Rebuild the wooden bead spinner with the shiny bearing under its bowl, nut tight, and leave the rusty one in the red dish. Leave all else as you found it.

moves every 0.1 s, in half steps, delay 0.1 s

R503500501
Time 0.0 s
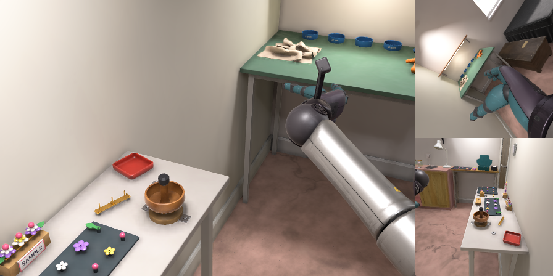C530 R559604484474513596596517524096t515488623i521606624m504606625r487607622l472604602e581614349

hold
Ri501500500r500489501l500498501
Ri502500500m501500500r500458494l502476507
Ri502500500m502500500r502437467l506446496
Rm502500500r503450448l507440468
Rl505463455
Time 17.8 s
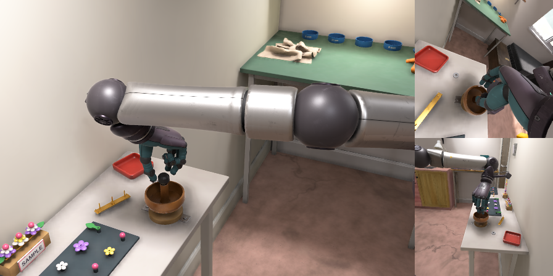C530 R477634445500600500571500570030t516524624i523570625m506570625r490540566l478539559e544577400

R508498486
hold
hold
hold
R520498503
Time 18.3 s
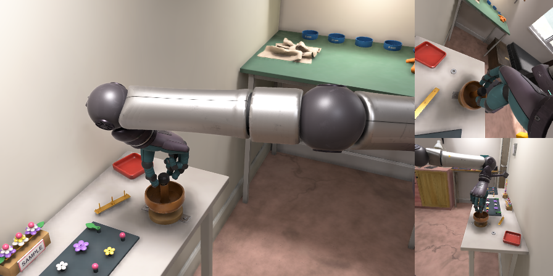C530 R478634442500600500571500570031t515524625i523570625m506570625r490540566l478539559e545576396

R536498503500502500500
R542498506
R541498512e517488468
R533498523t498506499
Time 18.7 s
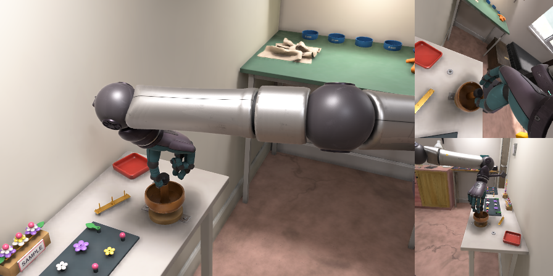C530 R482634442500600500572500570036t516519625i523570625m506570625r490540566l478539559e548573392

R525500529t499508499
R513500536t502509499
R501498538t503508499
R485498535t505507499
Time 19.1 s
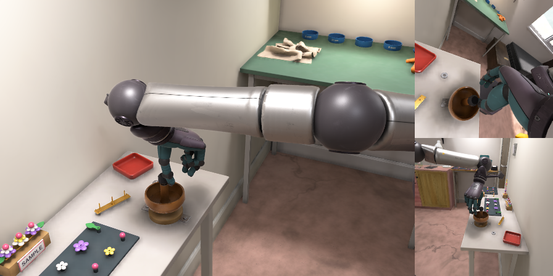C530 R487634446500600500572500570033t511522624i523570625m506570625r490540566l478539559e549572389

R474500523t506503500
R469500506t504500500
R470500491t502497501
R476498481t501496501
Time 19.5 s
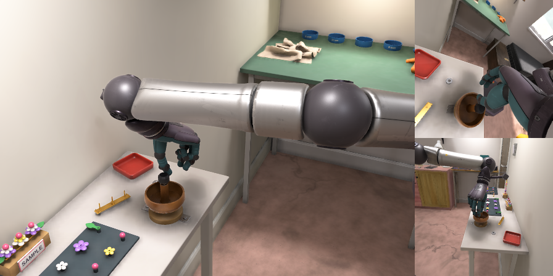C530 R484634450500600500572500570025t516529623i523570625m506570625r490540566l478539559e546574395

R484500475t499494501
R490500465t497493501
R496500459t495492501
R500498466t494492501
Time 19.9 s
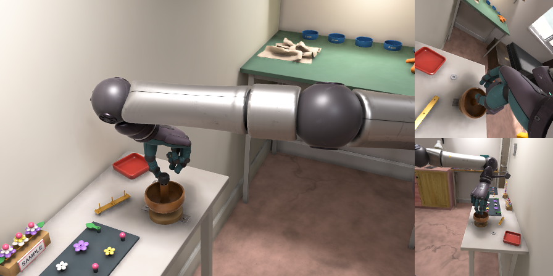C530 R479634447500600500572500569026t520529624i523570625m506570625r490540566l478539559e545576398

Rt492494501
Rt496498500
Rt500502500
hold
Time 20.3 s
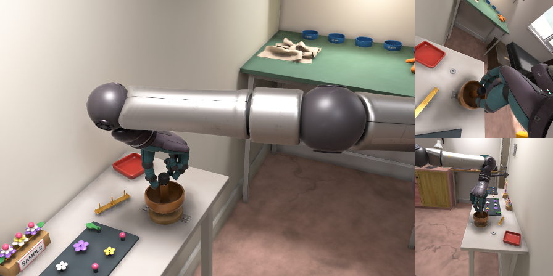C530 R479634442500600500572500570034t513521625i523570625m506570625r490540566l478539559e545576396

hold
hold
Rt501507500i500495500m500495500
hold
Rt500506500i500495500m500495500
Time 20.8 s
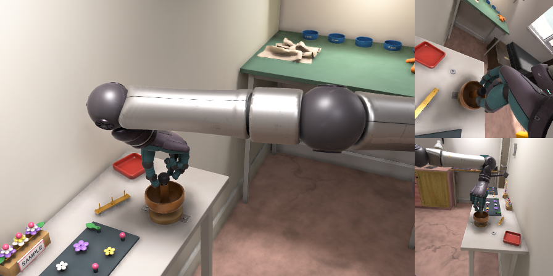C530 R479634442500600500572500570031t514523625i523569625m506570625r490540566l478539559e545576396

Rt500501499i500495500m500495500
Ri500495500m500495500
Ri500495500m500495500
Ri500499500m500495500
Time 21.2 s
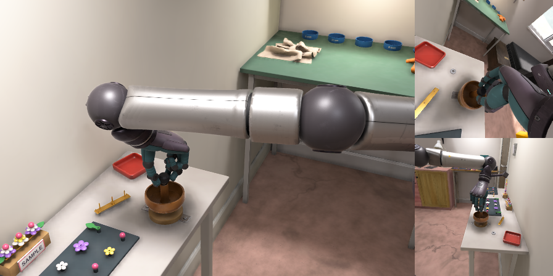C530 R479634442500600500572500570020t515527625i523562626m506562625r490540566l478539559e545576396

Rt501505499i500498499m500499499
Rt501511498i499496498m500497498r500501498l501500499
Rt501512497i499495498r500500497l501500497
Rm500496498r500500497
Ri499494499m500495498r500500497l500500497
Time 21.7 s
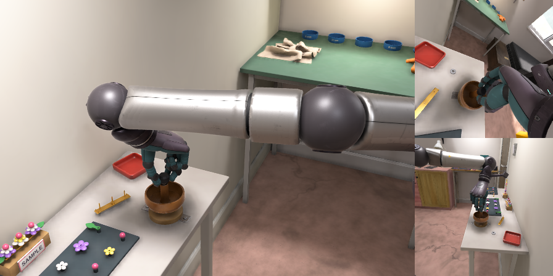C530 R479634442500600500572500570017t515528624i523561625m506560625r490540564l479539557e545576396

R501498502500476500500t501511498r500500497
R501498502498436501500i499494498r500500497l500501498
R501498502499398503500t501512497r500500497l501501498e559450392
R503498501501380502500t502513497i499494498m499494498l500501498
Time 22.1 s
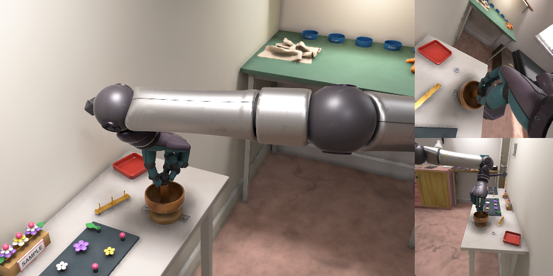C530 R478634442500600499556501583017t515528624i523560625m507560625r490540560l479540554e547574392

R503498501503372501500t502514496i499492498m499493497r500501497l500501498
R503498501503372501500l500501498
R503498501501372502500t501514496
R504500503501372502500t500514496i499492497r499501499l500501499
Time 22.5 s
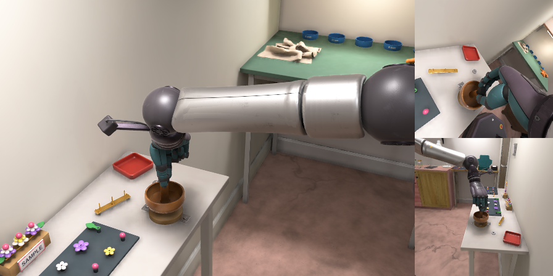C530 R478634442500600499484501599016t516529624i524561626m506559625r490541557l479541552e560561376

R505500502501376502500
R505500502501386502500
R504500500501396502500t499514496m500495498r500502499
R504500500501402502500e525418687
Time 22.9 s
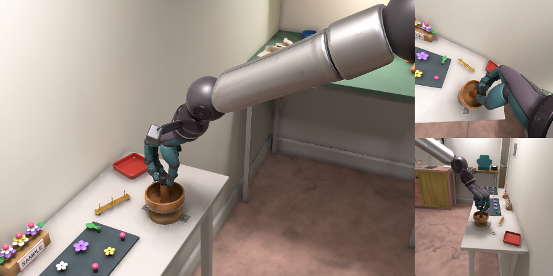C530 R478634442501600499423501563016t517529624i524561626m506559625r490542556l478542551e568539390

R504498500499404503500e523444691
R504498500498406501500
R504498500498406501500e517492680
R504498500498404501500
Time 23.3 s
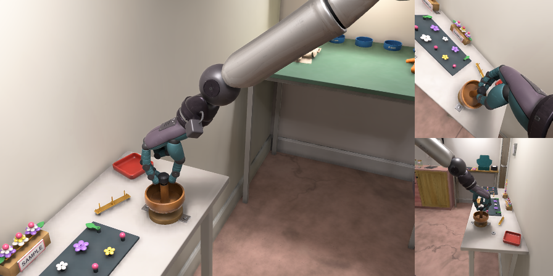C530 R478634442501600500401501511016t516530624i524562626m506561625r490543556l478542551e572527421

R504498500498396501500t499512497i498490497m500493497
R503496501496386502500
R504496503496376502500e478572613
R504496503496372502500
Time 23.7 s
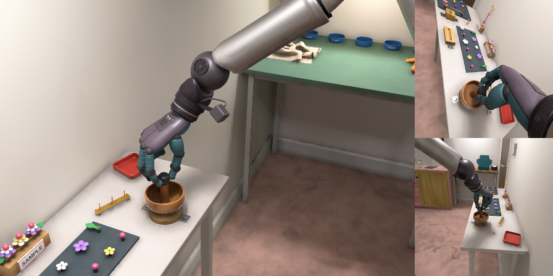C530 R478634442501600501413501450016t513530624i524561625m506561625r490543556l478542551e573531447

R504494503496372502500
R504494503497372499500
R503494505497372499500t503513496
R502496504500374500500
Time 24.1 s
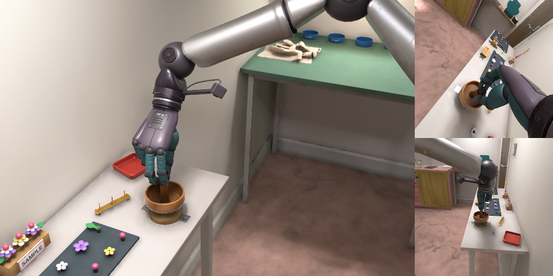C530 R478633442499600500473500404016t513529624i524560625m506560625r490543556l478542551e565546459

R504496503500396500500
R504498500499438498500
R504498500499474498500
hold
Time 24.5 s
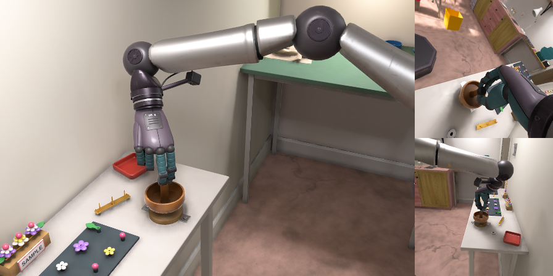C530 R478633443500600500527500404016t514529624i524560625m506560625r490543556l478542551e553563456

hold
hold
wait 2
R501498497
hold
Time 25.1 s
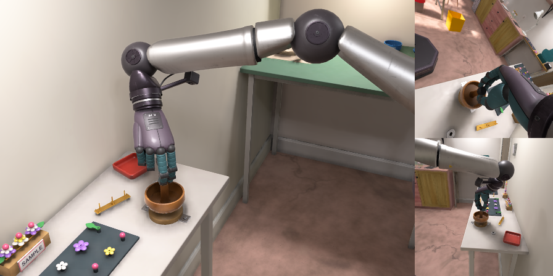C530 R479633443500600499528499404016t514529624i524560625m506560625r490543556l478542551e552565455

hold
hold
hold
R504490500500502500500t503520494i498489496m500492496
R504480500500506500500t503521493m500491496
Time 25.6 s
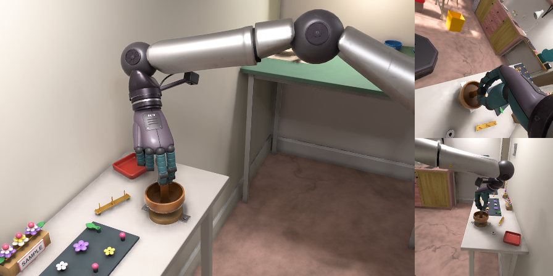C530 R478633442500600499528499404016t514529624i524560625m506560625r490543556l478542551e552565455

R506478503500516500500i498488496
R507484505500528500500t503521493
R509492509500536500500
R510496510500542500500
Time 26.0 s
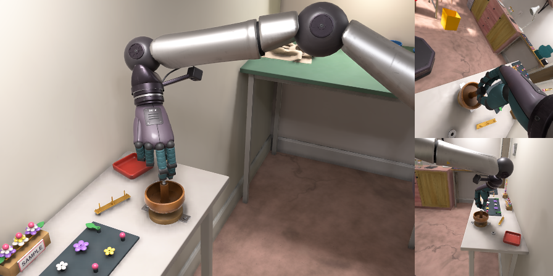C530 R479630443500600500520500402015t515530624i525560625m507560625r490543556l478542551e555561457

R510498510500544500500
R510498510500544500500
R510498510500544500500
R510498510500544500500
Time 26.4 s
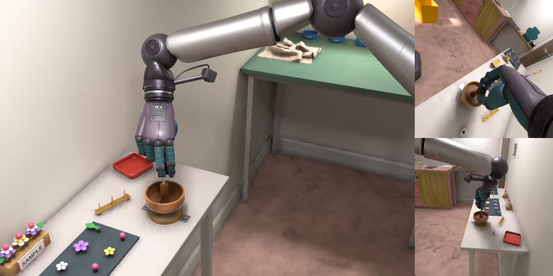C530 R480630444500600500498500400015t515530624i525560626m507560625r490543556l478542551e561553460

R510500510500546500500
R510500510500544500500
R510498510501544502500
R510498510501544502500
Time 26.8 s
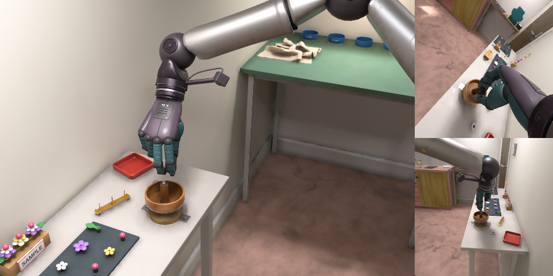C530 R482630446500600499468500405015t515530624i525560626m507560625r490543556l478542551e567546461

R512498509500544500500
R512498509500544500500t504520494i497487495
R510498510500544500500
R510498510500546500500
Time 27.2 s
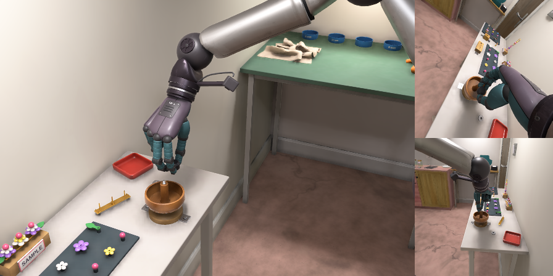C530 R483630448500600500444500417015t515529624i525560625m507559625r490543556l478542551e573539461

R510498510500544500500
R509498509500544500500
R510498510501544502500e518468470
R510498510501544502500t503521493m499493497e517470468
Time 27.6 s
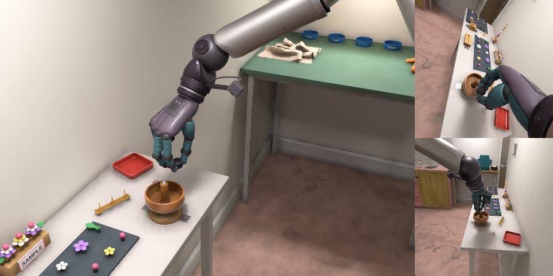C530 R484630449500600499426500433015t516529624i525560625m507559624r490543556l478542551e578533458

R510498510500544500500
R509500509500544500500
R510500510500544500500
R511500508500544500500
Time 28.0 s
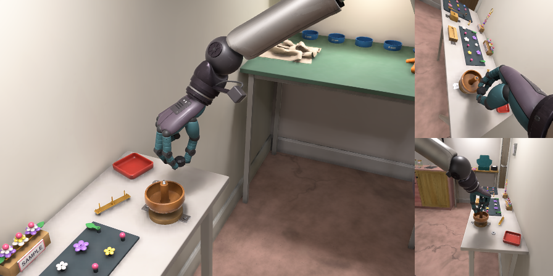C530 R486630452500600499409500458015t516529624i525560625m506559624r490543556l478542551e581528452

R510500510500544500500
R509500509502544499500
R509502509502544499500
R509502509502544499500
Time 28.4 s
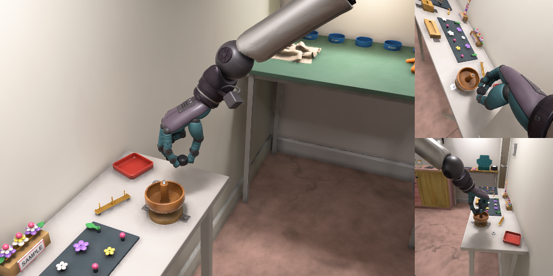C530 R487631453500600499401500483015t516529624i525560625m506559624r490543556l478542551e582525446

R512506509500544500500
R510508510500546500500
R510510510501546502500
R510516510503544501500
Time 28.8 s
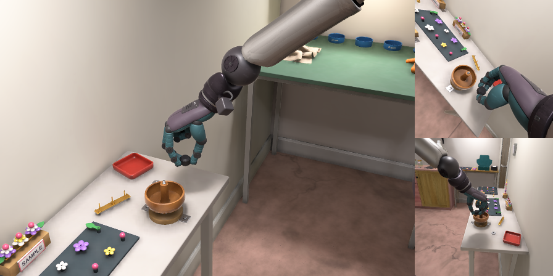C530 R489632455500600499401500511015t516529624i525560625m506559624r490543556l478542551e581523435

R510528510502542499500
R509546509500540500500t502521493i497487495m500494498
R506574506500528500500
R505596504
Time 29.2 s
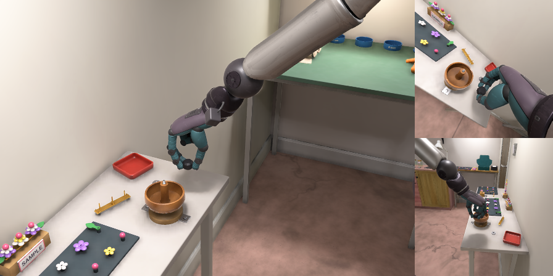C530 R490636456500600500407500536015t516529624i524560625m506559625r490543556l478542551e576525422

R504594503
R504576503
R503550501
R502532499
